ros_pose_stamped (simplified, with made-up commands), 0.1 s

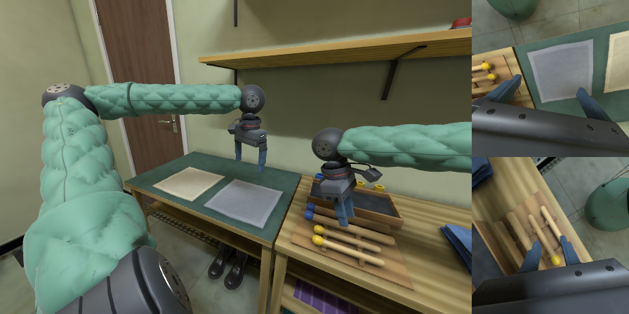R 584 206 125, 10 -35 -93, -99 -10 -6, 38. L 479 499 215, 0 0 -100, 0 100 0, 110. Base. Camera 113 82 453, 55 75 -37, 80 -59 0
right_pose: {position: {x: 0.5836, y: 0.2063, z: 0.1253}, orientation: {x: 0.725, y: -0.664, z: 0.157, w: 0.099}}
right_gripper: {position: 0.0381}
left_pose: {position: {x: 0.4790, y: 0.4989, z: 0.2148}, orientation: {x: 0.000, y: -1.000, z: 0.001, w: 0.001}}
left_gripper: {position: 0.1100}
base: {forward: 0.0000, left: 0.0000, turn_left: 0.000}

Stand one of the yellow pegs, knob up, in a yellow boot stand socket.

right_pose: {position: {x: 0.5667, y: 0.2092, z: 0.1147}, orientation: {x: 0.777, y: -0.597, z: 0.167, w: 0.107}}
left_pose: {position: {x: 0.4799, y: 0.4986, z: 0.2143}, orientation: {x: 0.000, y: -1.000, z: 0.000, w: 0.001}}
base: {forward: -0.0001, left: 0.0002, turn_left: 0.000}
